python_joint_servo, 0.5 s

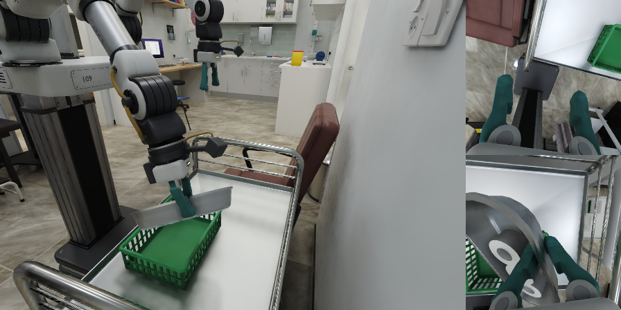R joints 15 66 -3 69 6 24 -39, 610 -349 869, 34 -11 -94, 28 -94 20, 2. L joints -21 33 -3 96 2 51 17, 480 37 1018, 0 0 -100, 0 -100 0, 72. Torso joints 724. Camera 782 -628 1129, -28 85 -44, 94 33 3
right.servo_j([0.265, 1.158, -0.055, 1.209, 0.101, 0.414, -0.680])
right.gripper.move(0.002)
left.servo_j([-0.366, 0.574, -0.050, 1.678, 0.033, 0.891, 0.302])
left.gripper.move(0.072)
torso.move(0.724)

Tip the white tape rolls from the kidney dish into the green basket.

right.servo_j([-0.100, 1.043, -0.381, 1.620, 0.192, -0.135, -0.531])
right.gripper.move(0.000)
left.servo_j([-0.365, 0.575, -0.050, 1.678, 0.034, 0.890, 0.301])
